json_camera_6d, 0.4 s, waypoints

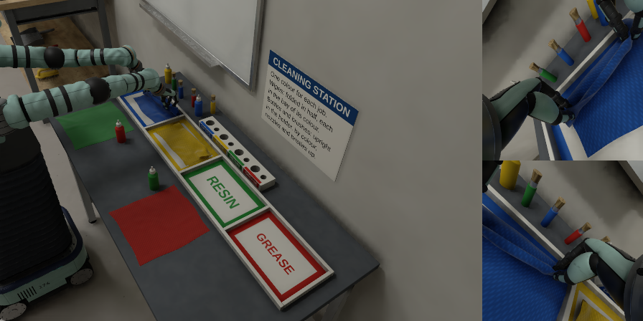R -322 -242 1727, -12 70 70, 82 -33 47, 1, tips 9 29 105, 18 37 104, 3 49 105. L -434 -332 1807, -15 76 63, -81 27 -52, 0, tips 13 -26 105, 18 -39 105, 3 -38 106. Base. Camera 1066, 7 -73 -68
{"right": {"position": [-0.322, -0.242, 1.727], "rotation": [-0.562, -0.633, 0.533, 0.818, -0.328, 0.473], "gripper": 0.001, "thumb": [0.009, 0.029, 0.105], "index": [0.018, 0.037, 0.104], "middle": [0.003, 0.049, 0.105]}, "left": {"position": [-0.434, -0.332, 1.807], "rotation": [0.566, 0.591, -0.574, -0.811, 0.274, -0.517], "gripper": 0.000, "thumb": [0.013, -0.026, 0.105], "index": [0.018, -0.039, 0.105], "middle": [0.003, -0.038, 0.106]}, "base": [0.000, 0.000, 0.000]}

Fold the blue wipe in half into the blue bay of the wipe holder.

{"right": {"position": [-0.322, -0.242, 1.726], "rotation": [-0.562, -0.633, 0.533, 0.818, -0.327, 0.473], "gripper": 0.000, "thumb": [0.013, 0.032, 0.104], "index": [0.018, 0.036, 0.103], "middle": [0.003, 0.049, 0.105]}, "left": {"position": [-0.434, -0.334, 1.806], "rotation": [0.567, 0.592, -0.573, -0.810, 0.274, -0.518], "gripper": 0.000, "thumb": [0.012, -0.031, 0.104], "index": [0.018, -0.037, 0.104], "middle": [0.003, -0.037, 0.105]}, "base": [0.000, 0.000, 0.000]}
